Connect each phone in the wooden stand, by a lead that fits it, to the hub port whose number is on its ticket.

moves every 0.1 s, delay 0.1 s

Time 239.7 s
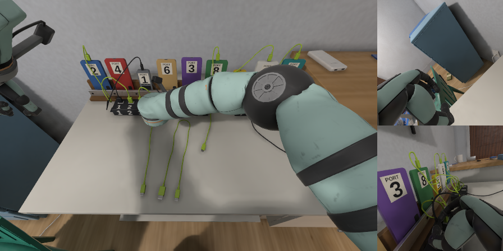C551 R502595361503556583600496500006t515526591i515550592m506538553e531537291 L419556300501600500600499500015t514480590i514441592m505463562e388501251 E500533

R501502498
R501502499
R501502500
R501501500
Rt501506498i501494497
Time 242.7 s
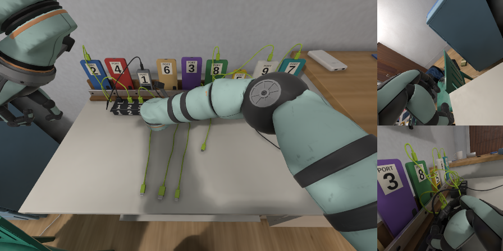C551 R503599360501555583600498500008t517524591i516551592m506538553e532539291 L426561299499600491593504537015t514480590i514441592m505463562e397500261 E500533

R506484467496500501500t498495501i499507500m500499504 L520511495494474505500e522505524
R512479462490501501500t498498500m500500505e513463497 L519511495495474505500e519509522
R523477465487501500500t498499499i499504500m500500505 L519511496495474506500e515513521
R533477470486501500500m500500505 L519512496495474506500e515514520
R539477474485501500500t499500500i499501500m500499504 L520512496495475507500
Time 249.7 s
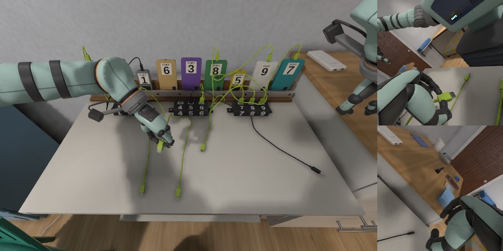C551 R581556301500600500600500499015t514520591i514559592m506536562e611500251 L483587307516598491415518550006t514474590i515450592m505462553e400534282 E500533

L500493531523510494500t500494498i501506497
L499495532523508495500t500496498i501505497
L500495533521501496500t501494498i501506497
L501496533517493497500t501493497i502507496
L501496533513484497500t501492497i502508496
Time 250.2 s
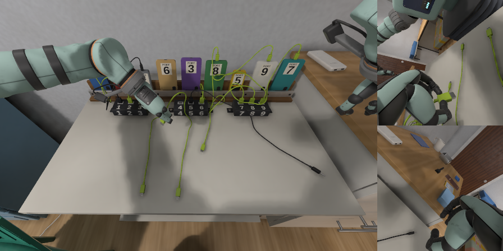C551 R581556301500600500600500499015t514520591i514559592m506536562e611500251 L483584324527593526425504566006t514474590i515450592m505462553e401534283 E500533

L502496533510478497500t501491496i502509495
L504500532509475496500t501490495i501510494
L506504530510475495500
L509509528512476493500t501489495i501511494
L511513526512477492500
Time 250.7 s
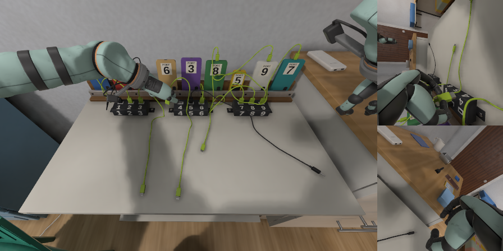C551 R581556301500600500600500499015t514520591i514559592m506536562e611500251 L484583345518583553407496537005t514474590i516450592m505462553e402534284 E500533

L512513521510481492500e518494509
L513513515508487493500e513513509
L512514512507490494500
L510513511505493496500
L507511509e508526506
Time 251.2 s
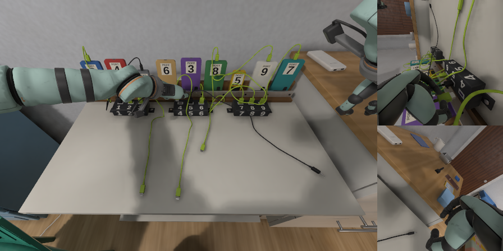C551 R581556301500600500600500499015t514520591i514559592m506536562e611500251 L490591359505569572400505502005t514474590i515450592m505462553e408538288 E500533

Le505515503
L501501499500499499500t501490496i502510495
Lt501492497i502508496
Lt501495498i501506497
hold
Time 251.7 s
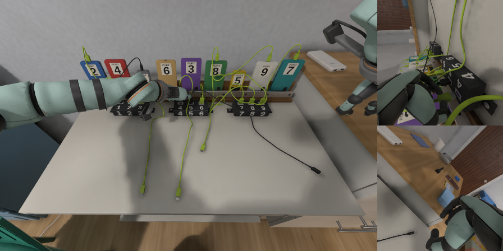C551 R581556301500600500600500499015t514520591i514559592m506536562e611500251 L492594362504568574400507499005t514474590i516450592m505462553e409546289 E500533

hold
hold
L499500498
L499501497
L500501497e500507500
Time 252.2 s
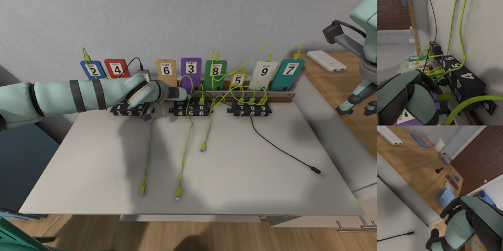C551 R581556301500600500600500499015t514520591i514559592m506536562e611500251 L492594362504568574400507499006t515475590i515450592m505462553e409546289 E500533

L500501498e500509500
L500503499e501509500
L500502499e501508500
L500502499e501507500
L499502500t500494498e502507501
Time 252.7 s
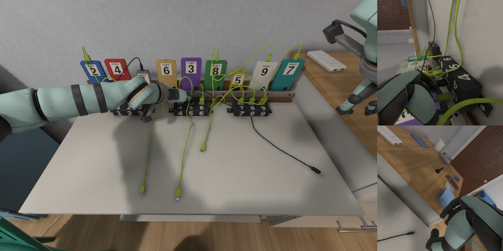C551 R581556301500600500600500499015t514520591i514559592m506536562e611500251 L492596361504568574400507499006t515475590i515450592m505462553e409550289 E500533

Lt501493497i502508496
L500501499t501492497i502509496
Lt501491496i502510495
Lt501489496
Lt501488495i501511494
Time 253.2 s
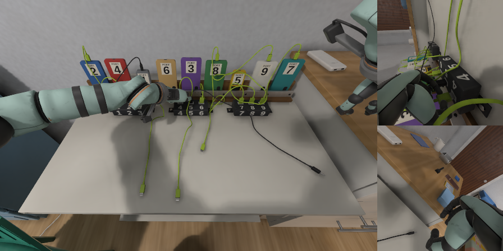C551 R581555301500600500600500499015t514520591i514559592m506536562e611500251 L492596362504567574400507499006t514474590i516450592m505462553e409551289 E500533

L499502499t502485493i502515491
L499505499t503482491i503517489
L499507499
L499508499500500500500
L499508500
